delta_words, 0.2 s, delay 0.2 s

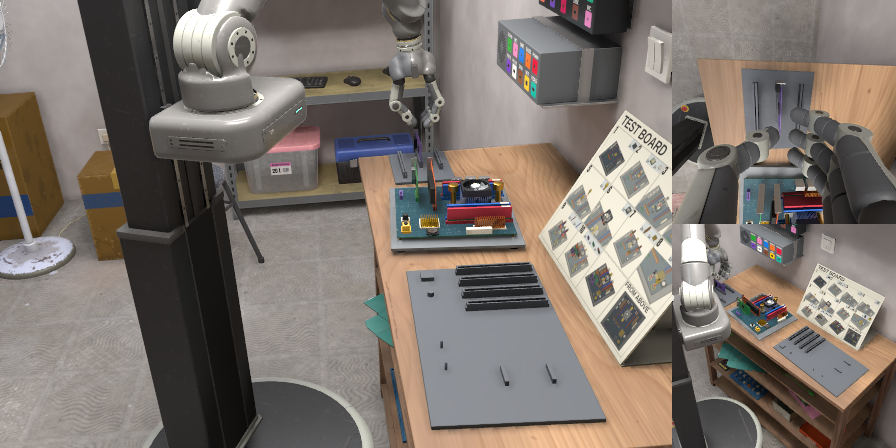R 171 583 1700, 11 99 0, 99 -11 2, 11, tips 0 -18 176, 30 16 178, 0 16 178, -30 16 178. Base. Camera 717, -3 46 89, 100 7 0

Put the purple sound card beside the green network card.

R right 2 down 16 away 18 tipaway 0 close 1t500501500i500499500m500500500r500499500 B500500500
